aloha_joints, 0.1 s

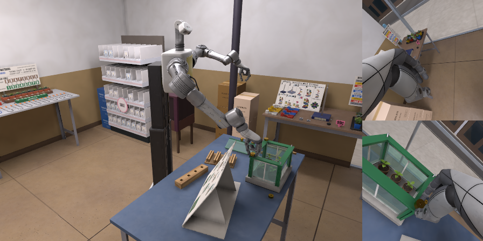R joints 41 86 -84 110 19 -38 97, 562 -498 185, 0 0 -100, 96 -28 0, 10, tips 15 32 135, 16 70 136, 7 47 80, -11 43 71. L joints 5 94 -14 133 53 -62 67, 522 456 385, 0 0 -100, -98 -19 0, 18, tips 16 -34 134, 26 -68 135, 7 -68 135, -11 -44 71. Torso joints 899. Base. Camera 441 -1721 851, -21 91 -37, 98 21 -2
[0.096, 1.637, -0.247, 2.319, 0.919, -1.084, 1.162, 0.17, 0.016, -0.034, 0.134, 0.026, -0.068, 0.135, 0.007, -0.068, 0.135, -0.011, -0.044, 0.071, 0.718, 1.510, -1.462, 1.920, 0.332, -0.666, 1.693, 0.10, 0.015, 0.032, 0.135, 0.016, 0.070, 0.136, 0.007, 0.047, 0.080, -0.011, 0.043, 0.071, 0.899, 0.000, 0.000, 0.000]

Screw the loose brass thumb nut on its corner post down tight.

[0.098, 1.635, -0.249, 2.318, 0.919, -1.085, 1.161, 0.17, 0.016, -0.034, 0.134, 0.026, -0.068, 0.135, 0.007, -0.068, 0.135, -0.011, -0.044, 0.072, 0.725, 1.476, -1.446, 1.948, 0.368, -0.846, 1.827, 0.00, 0.017, 0.051, 0.129, 0.019, 0.053, 0.130, 0.007, 0.047, 0.076, -0.011, 0.043, 0.068, 0.900, 0.000, 0.000, 0.000]
